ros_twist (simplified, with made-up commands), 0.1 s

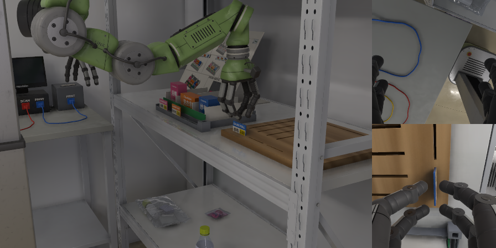R 486 -202 77, 6 1 -100, -100 -1 -6, 14, tips 18 -15 147, 18 15 147, -18 15 147, -18 -14 146. L 239 524 81, 0 0 -100, 31 -95 0, 126, tips 18 74 147, 18 -74 147, -18 -74 147, -18 74 147. Base. Camera -166 -1137 359, 45 85 -27, 89 -46 -1

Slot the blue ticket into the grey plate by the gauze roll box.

right_twist: {linear: {x: 0.004, y: -0.003, z: -0.003}, angular: {x: 0.00, y: 0.00, z: 0.00}}
right_gripper: {position: 0.014}
right_thumb: {thumb_x: 0.000, thumb_y: 0.000, thumb_z: 0.000}
right_index: {index_x: 0.000, index_y: 0.000, index_z: 0.000}
right_middle: {middle_x: 0.000, middle_y: 0.000, middle_z: 0.000}
right_ring: {ring_x: 0.000, ring_y: 0.000, ring_z: 0.000}
left_twist: {linear: {x: 0.000, y: 0.000, z: 0.000}, angular: {x: 0.00, y: 0.00, z: 0.00}}
left_gripper: {position: 0.126}
left_thumb: {thumb_x: 0.000, thumb_y: 0.000, thumb_z: 0.000}
left_index: {index_x: 0.000, index_y: 0.000, index_z: 0.000}
left_middle: {middle_x: 0.000, middle_y: 0.000, middle_z: 0.000}
left_ring: {ring_x: 0.000, ring_y: 0.000, ring_z: 0.000}
cmd_vel: {linear: {x: 0.000, y: 0.000}, angular: {z: 0.00}}
